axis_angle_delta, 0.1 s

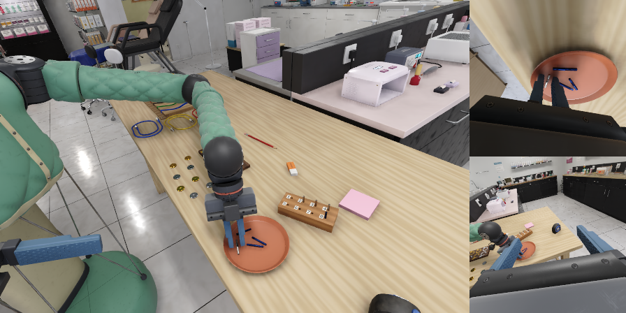R 691 -365 301, 89 40 -22, 43 -90 8, 110. L 775 -100 19, 9 -33 -94, 97 25 0, 16. Camera 865 -446 511, -16 80 -57, 99 13 -10

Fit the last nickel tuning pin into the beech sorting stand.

right position: 0.0 0.0 0.0; rotation: -0.87 -0.48 -0.07 0.1
left position: 0.0 0.0 -0.1; gripper: 0.0
